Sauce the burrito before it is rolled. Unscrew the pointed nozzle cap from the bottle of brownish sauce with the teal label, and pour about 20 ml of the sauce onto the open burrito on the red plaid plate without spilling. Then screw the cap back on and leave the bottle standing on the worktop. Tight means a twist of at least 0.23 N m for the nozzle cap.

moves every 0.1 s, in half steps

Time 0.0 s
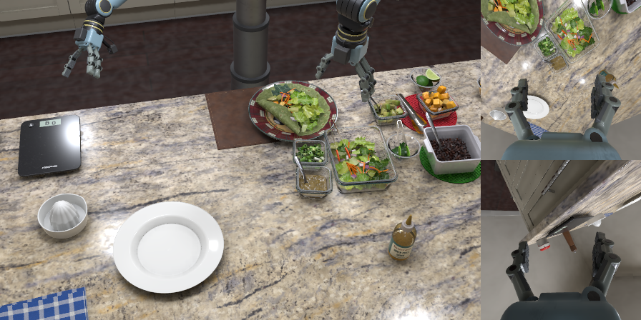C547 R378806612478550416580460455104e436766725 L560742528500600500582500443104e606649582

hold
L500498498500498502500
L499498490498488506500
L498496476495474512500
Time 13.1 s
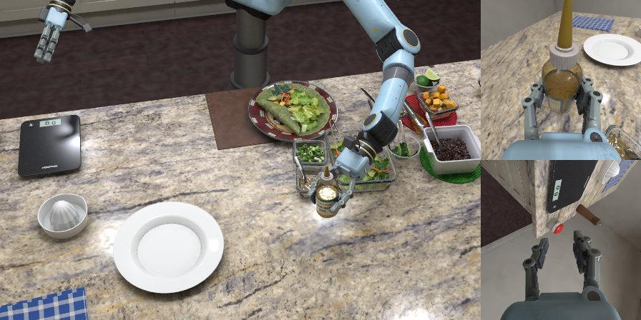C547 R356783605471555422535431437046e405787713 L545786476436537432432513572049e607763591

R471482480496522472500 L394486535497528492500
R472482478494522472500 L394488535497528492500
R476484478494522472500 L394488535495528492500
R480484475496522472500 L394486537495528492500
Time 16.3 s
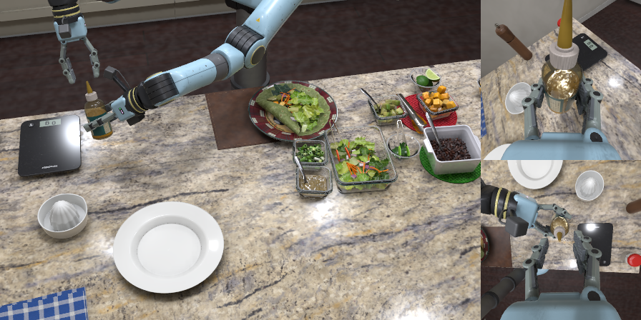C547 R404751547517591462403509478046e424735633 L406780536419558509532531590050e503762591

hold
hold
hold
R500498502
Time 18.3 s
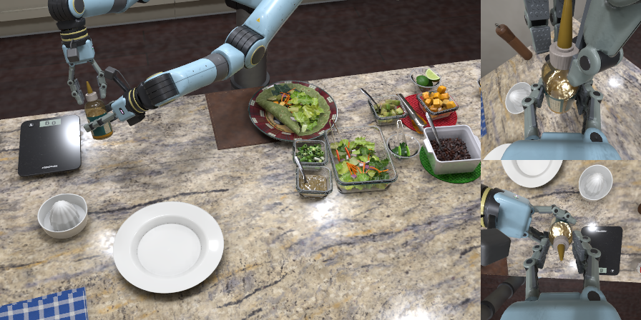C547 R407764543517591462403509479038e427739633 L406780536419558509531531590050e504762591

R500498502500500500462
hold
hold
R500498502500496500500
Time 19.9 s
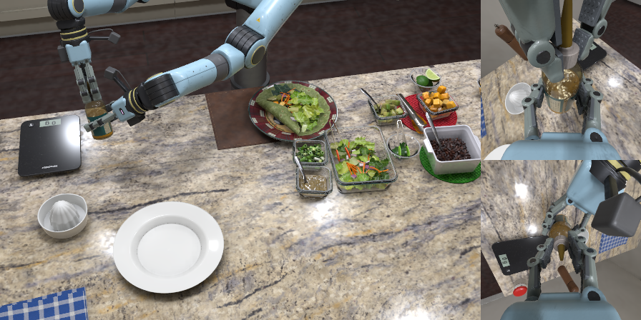C547 R407764543518591462521459411026e427739633 L406780536419557510532531590049e504761591

R500498502483404541500
R500498502483404541500 L500498502500498498500
R500498502483404543500
R500498502483404543500
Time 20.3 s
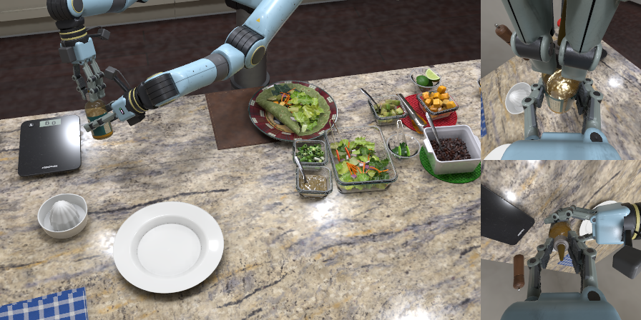C547 R407764543518591462588468465026e426739633 L406780536419557509532531590050e504762591

R502498502483404541500 L502498500
R502498502483404541500
R500498502481404543500
R500498502481404543500
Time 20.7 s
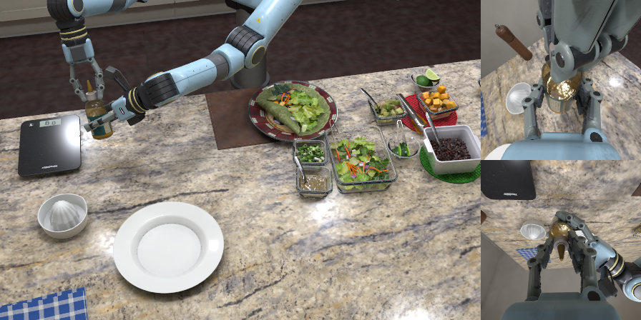C547 R407764543518591462593497537026e426739633 L406780536419557509532532589050e504762591

R500498502483404541500
R500498500483404541500
R500498500481404541500
R500498502481410539500
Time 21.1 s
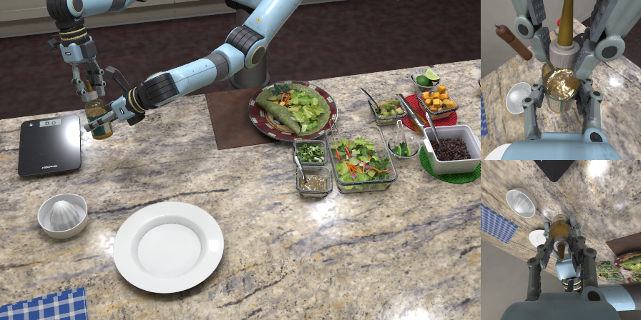C547 R407764543518591463551523583026e426738633 L406780536419558509532532589050e504762591

R500498502488444525500
R500498502495480510500
hold
hold
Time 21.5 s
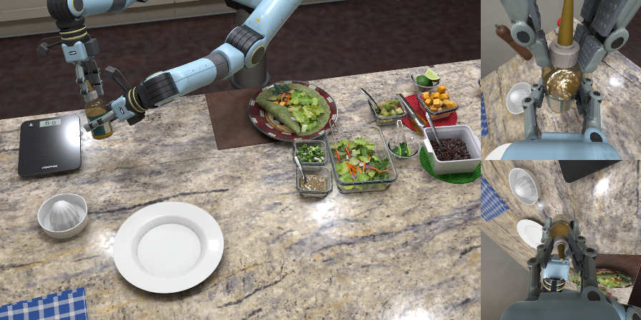C547 R407764543518591463516535592026e426739633 L406780536419558508532532589050e504762591

R500500502500502500513
hold
hold
R502498500
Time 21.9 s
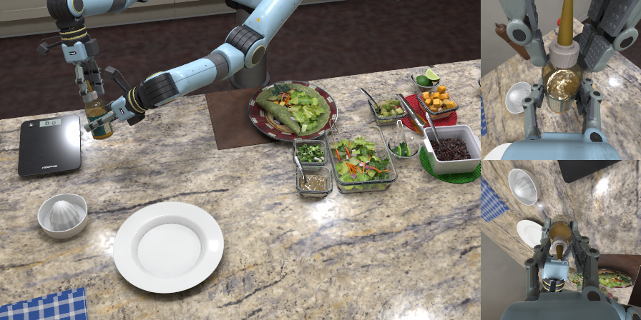C547 R407764543517591463516534592039e426739633 L406780536419558509532531590050e504761591

R502498500500506498500
R502498500507540484500
R500498500514576469500
R500498502516594463500
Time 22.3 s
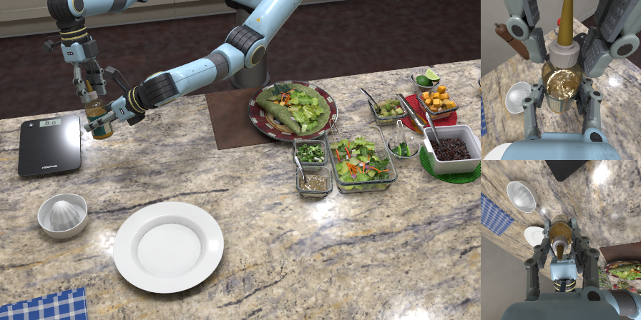C547 R407764543517591463546526585039e427739633 L406780536419558509532531590049e504761591

R500498502517596461500
R502498502517596459500
R500498500517596459500
R500500500517596459500
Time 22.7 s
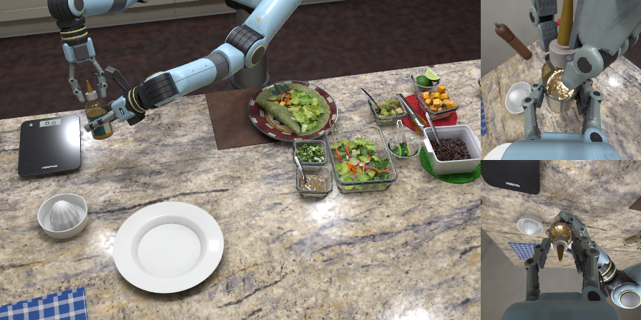C547 R407764543517591462594496533039e427739633 L406780536419558509532531590049e503761591

R500498502517598461500
R500498502517598461500 L500498502500500502500
R502498502517596459500
R502500500517596459500
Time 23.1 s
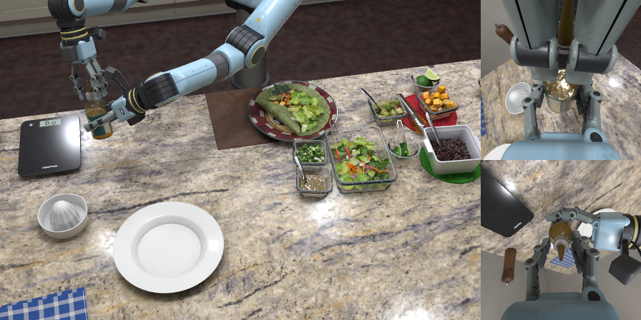C547 R407764543517591462587468462039e427739633 L406780536419557509532531590049e504762591

R500498500517596461500
R500498502517596461500
R502498502517596459500
R502498502517596459500
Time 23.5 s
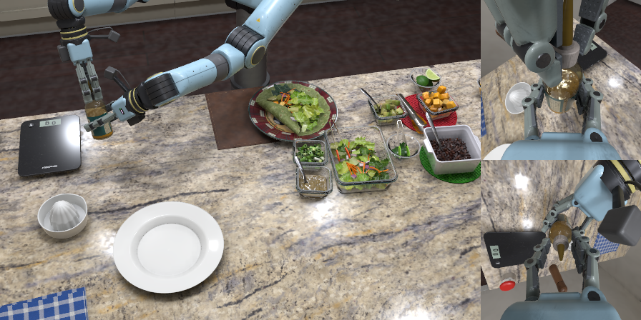C547 R407764543517591462527459413039e427739633 L406780536419557509532531590049e504762591

R500498500517596459500
R500498500517596461500
R500498502517596461500
R500498502517596459500
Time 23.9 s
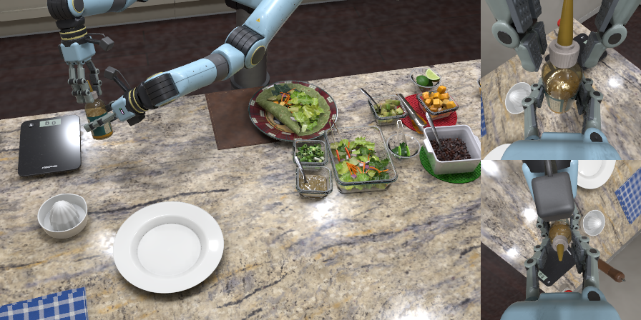C547 R407764543517591462452474416039e427738633 L406780536419557509532531590049e504762591

R500498502516590463500
R500498500511558477500
hold
hold
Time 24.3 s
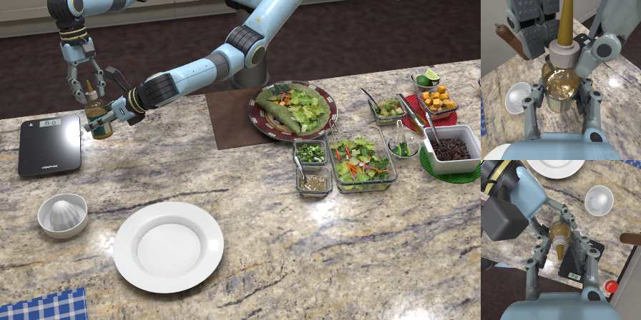C547 R407764543517591463418492444039e427738633 L406780536419557509532531590049e504762591

R502498502500500500461
hold
hold
hold
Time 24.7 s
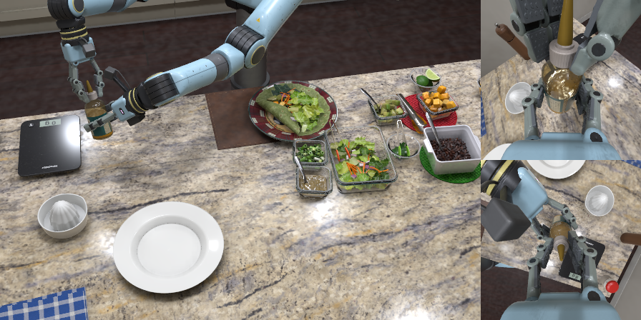C547 R407764543517591463418492444027e427738633 L406780536419558509531531590049e504761591

hold
hold
R500498500498492502500
R500498500491460517500
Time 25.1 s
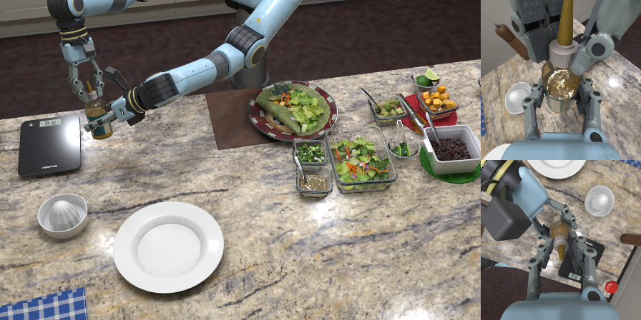C547 R407764543518591463419492442026e426738633 L406780536419558509531530590049e504761591

R498498502484424533500
R500498502483406539500 L502498502
R500498500483404541500
R500498500481404541500
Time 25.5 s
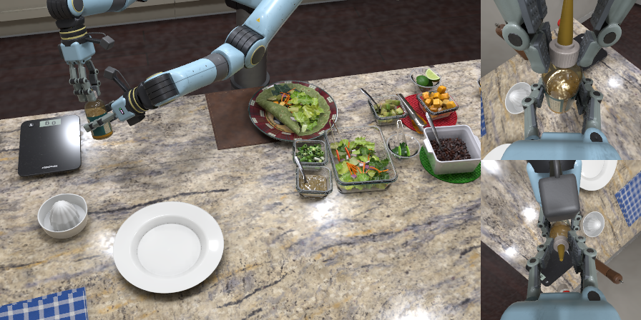C547 R407763543518591463473468409026e426738633 L406780536419558509531530590050e504761591

R498498500481402541500
R498498502481402541500
R498498500481404541500
R500498500481404541500
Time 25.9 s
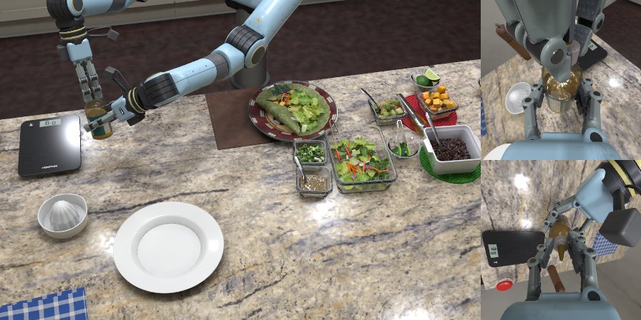C547 R407763543518591463548459423026e426738633 L406780536419558509531531590050e504762591

R500496500481402543500
R500496500481402543500
R500498500481404541500
R500498500481404541500
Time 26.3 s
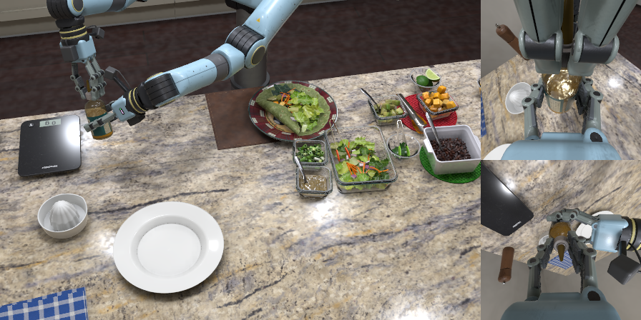C547 R407763543518591463595474482026e426738633 L406780536418557509531531590050e504762591

R500496500481402541500
R500496500481402541500
R500496500481404541500
R500498500481404541500
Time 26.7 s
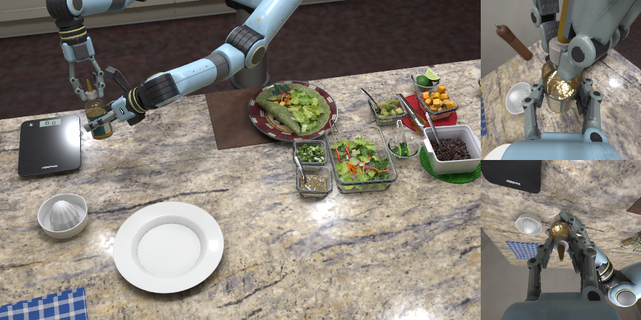C547 R407763543518591463589501545026e426738633 L406780536418557509531531590050e504762591

R500496500481404541500
R500496500481404541500
R500496502481410539500
R500492504487444523500
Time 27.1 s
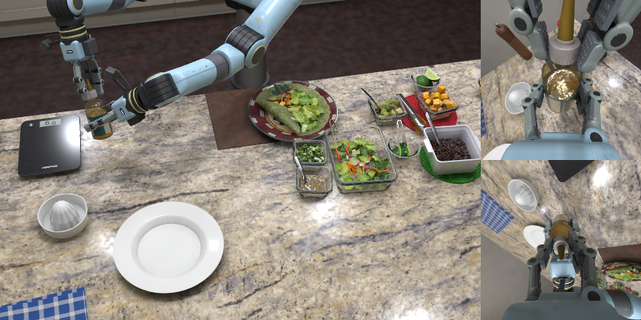C547 R407763543517591462525533591026e426738633 L406780536419558509532530590050e504762591

R498486506497480508500
R498488506
hold
hold
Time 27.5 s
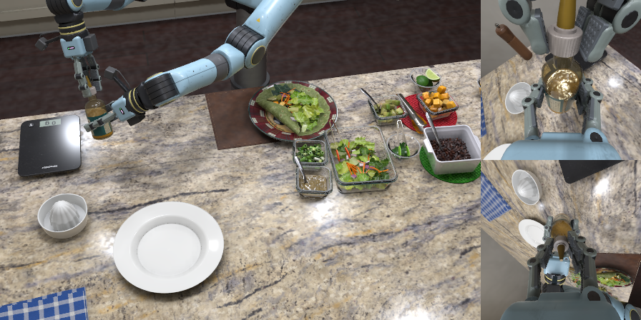C547 R406761544517591462516535592026e426738633 L406780536419557509532531590049e504762591

hold
R498488506
R497474512 L506496502
R493458518 L526486498496506502500
